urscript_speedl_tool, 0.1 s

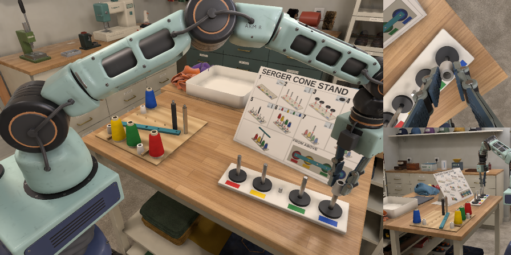R 364 476 466, 0 100 0, 45 0 -89, 24. Base. Camera 597, -1 54 84, 100 3 0

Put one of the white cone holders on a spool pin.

speedl(in_tool([0.000, -0.001, 0.137, 0.00, 0.00, 0.00]), a=5)
rq_move(230)
set_base([0.000, 0.000, 0.00])
